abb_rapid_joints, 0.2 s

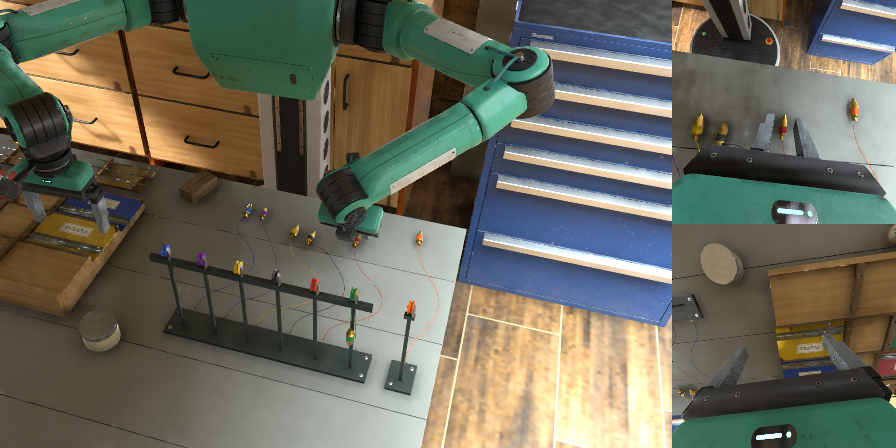R joints 93 33 -84 83 -88 98 -130, 668 -183 140, 0 0 -100, 0 -100 0, 110. L joints 103 49 -117 105 -64 93 44, 468 288 31, -50 5 -86, 10 99 0, 30. Torso joints 516. Camera 1404 437 957, -71 -14 -69, -22 98 2
T_ROB_R: MoveAbsJ [93.2,33.2,-83.8,83.3,-88.4,98.1,-129.6], vmax, fine, tool0;
T_ROB_R: g_MoveTo 110.0;
T_ROB_L: MoveAbsJ [103.3,49.4,-117.4,104.5,-64.3,93.0,43.5], vmax, fine, tool0;
T_ROB_L: g_MoveTo 29.6;
Set_torso [516.1];

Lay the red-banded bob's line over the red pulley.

T_ROB_L: MoveAbsJ [102.1,49.3,-117.7,104.4,-65.3,91.9,43.3], vmax, fine, tool0;
